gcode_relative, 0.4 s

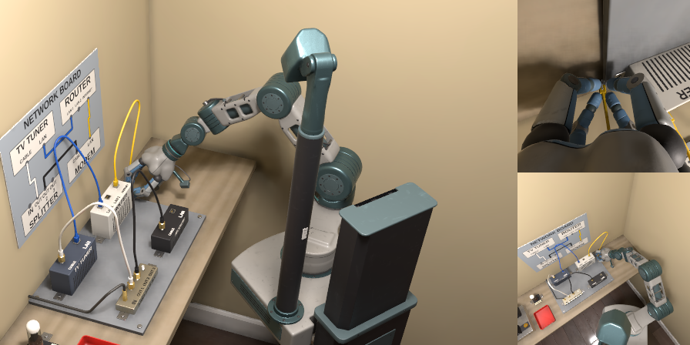R 549 284 34, 26 64 -72, 11 73 68, 17, tips 0 -20 158, 20 0 158, 0 16 157, -17 0 157. Base. Camera -910 912 1312, 64 -47 -61, -55 -83 7

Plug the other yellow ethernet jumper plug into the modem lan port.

G91 G1 X0.0 Y0.0 Z0.0 A0.0 B0.0 C0.0 S1.2
M100 (middle) 0.0 -0.3 -0.3
M100 (ring) 0.6 0.0 -1.3
